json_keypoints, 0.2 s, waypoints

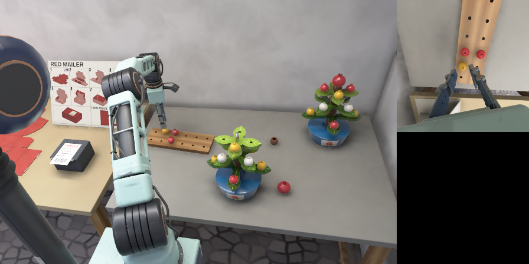R 662 179 88, 1 0 -100, -95 -30 -1, 37. Base. Camera -312 -261 890, 73 22 -64, 20 -97 -10
{"arm": {"points": [660.9, 178.9, 207.7, 689.0, 187.5, 87.9, 634.5, 170.2, 87.5]}, "base": [0.0, 0.0, 0.000]}

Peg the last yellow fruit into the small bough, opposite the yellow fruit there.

{"arm": {"points": [661.3, 179.8, 190.7, 689.5, 188.4, 70.9, 635.0, 171.1, 70.5]}, "base": [-0.2, -0.1, 0.000]}
